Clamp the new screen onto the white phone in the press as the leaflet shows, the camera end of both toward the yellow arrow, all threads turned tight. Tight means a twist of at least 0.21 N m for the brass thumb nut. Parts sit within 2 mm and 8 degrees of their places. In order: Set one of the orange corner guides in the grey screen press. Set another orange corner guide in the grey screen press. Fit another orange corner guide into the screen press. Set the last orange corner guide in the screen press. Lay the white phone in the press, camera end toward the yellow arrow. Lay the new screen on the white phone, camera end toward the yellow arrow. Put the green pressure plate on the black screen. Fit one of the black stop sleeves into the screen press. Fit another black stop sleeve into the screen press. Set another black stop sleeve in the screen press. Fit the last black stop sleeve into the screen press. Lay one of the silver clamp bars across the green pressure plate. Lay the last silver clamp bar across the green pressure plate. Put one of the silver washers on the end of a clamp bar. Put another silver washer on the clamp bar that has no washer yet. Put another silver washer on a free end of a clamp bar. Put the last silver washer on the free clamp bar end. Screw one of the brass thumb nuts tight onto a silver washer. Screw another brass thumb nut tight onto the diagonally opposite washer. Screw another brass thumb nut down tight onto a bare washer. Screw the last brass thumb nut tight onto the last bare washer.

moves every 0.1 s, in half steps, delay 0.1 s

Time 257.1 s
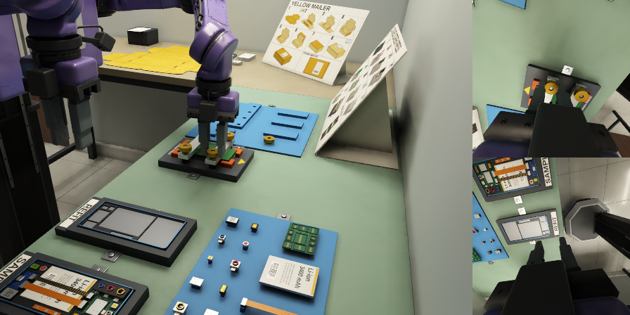C528 R439567384500600500405500532033e365506344 L491593430500600500405500532025e476521511

Re500500500 L499500496501642502500e502540506
L497500497501642502500
L497500497501642502500e500538504
L497500499501644502500
L497500499500644500500e499536503
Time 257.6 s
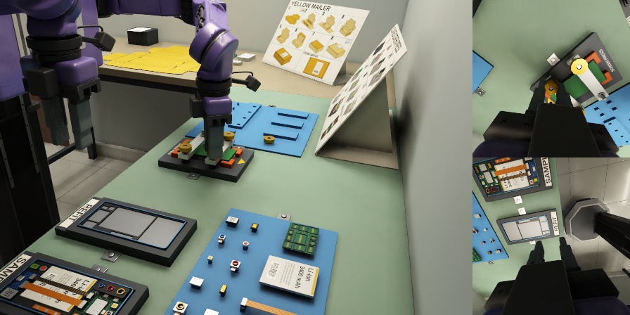C528 R439567384500600500405500532033e365506344 L491593430500600501480500598025e477528512

L497500499500644500500
L497500499500644500500e496538501
L497500499500644500500
L497500499500642500500e496534500
L497500499500642500500
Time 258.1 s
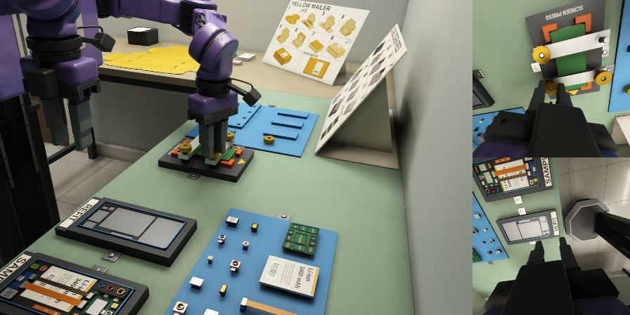C528 R439567384500600500405500532033e365506344 L491593430501600500575499566025e476536512

L498500501500618500500e496528500
L498500501500576500500
hold
hold
hold
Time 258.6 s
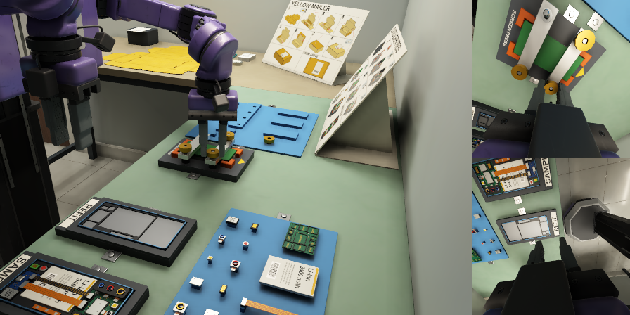C528 R438567384500600500405500532033e365506344 L491593430501600500600499500026e475540513

hold
L500500500501550502500
L500500500501588502500e495518498
L500500500500584500500
L500500500500550500500
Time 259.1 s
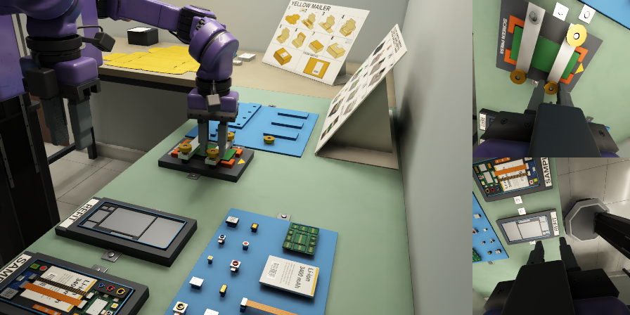C528 R438567384500600500405500532033e365506344 L491593430500600500598500478027e475541512

hold
hold
hold
hold
L500500500500500500510
L500500500500500500509
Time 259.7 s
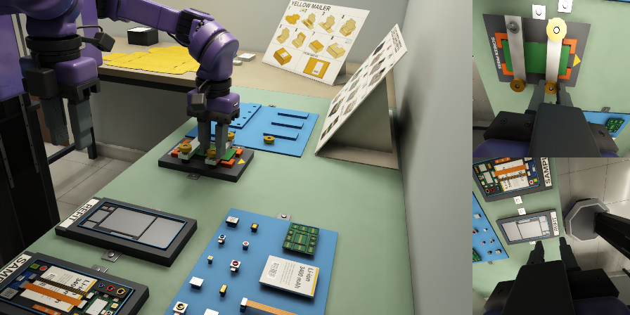C528 R438567384500600500405500532033e365506344 L491593430500600500591500458026e475543512

hold
hold
L500500500500478500500
L500500500500436500500e503488501
L500500500500398500500
